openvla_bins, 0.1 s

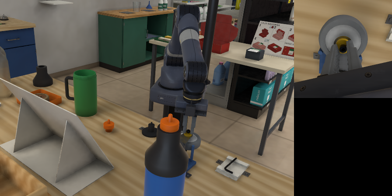R 152 116 1067, -5 91 40, 97 13 -18, 16. Base. Camera 1438, 5 -92 -40

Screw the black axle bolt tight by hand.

128 128 128 126 163 143 2 128 128 128
